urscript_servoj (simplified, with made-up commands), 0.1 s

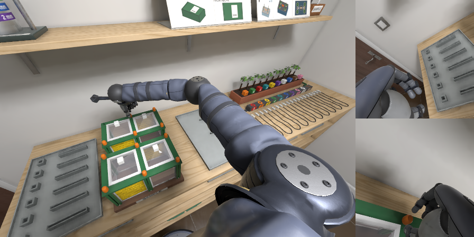R joints 86 25 -95 70 50 -74 83, 708 -182 217, 2 -1 -100, 87 -49 2, 13, tips 15 27 124, 15 68 125, 6 42 72, -10 40 64, -22 40 57. L joints 63 96 -50 131 78 -69 40, 420 370 351, 0 0 -100, -100 0 0, 18, tips 15 -30 124, 24 -63 125, 6 -64 126, -10 -40 66, -22 -39 59. Torso joints 838. Base. Head -38 44. Camera 115 -51 694, 57 -45 -69, -62 -78 0
right: servoj([1.4964, 0.4372, -1.6661, 1.2285, 0.8778, -1.2960, 1.4489])
right: rq_move(220)
right: set_thumb([0.015, 0.027, 0.124])
right: set_index([0.015, 0.068, 0.125])
right: set_middle([0.006, 0.042, 0.072])
right: set_ring([-0.010, 0.040, 0.064])
right: set_little([-0.022, 0.040, 0.057])
left: servoj([1.1039, 1.6716, -0.8731, 2.2933, 1.3581, -1.2027, 0.7026])
left: rq_move(207)
left: set_thumb([0.015, -0.030, 0.124])
left: set_index([0.024, -0.063, 0.125])
left: set_middle([0.006, -0.064, 0.126])
left: set_ring([-0.010, -0.040, 0.066])
left: set_little([-0.022, -0.039, 0.059])
set_torso([0.838])
set_base([0.000, 0.000, 0.0000])
set_head([-0.6716, 0.7615])

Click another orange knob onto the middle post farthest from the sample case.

right: servoj([1.5072, 0.4540, -1.6606, 1.2870, 0.8768, -1.3309, 1.4733])
right: rq_move(218)
right: set_thumb([0.015, 0.026, 0.124])
right: set_middle([0.006, 0.043, 0.074])
right: set_ring([-0.010, 0.040, 0.066])
right: set_little([-0.021, 0.040, 0.058])
left: set_middle([0.006, -0.065, 0.125])
left: set_ring([-0.010, -0.041, 0.065])
left: set_little([-0.021, -0.039, 0.059])
set_base([0.000, 0.000, 0.0002])
set_head([-0.6701, 0.7615])
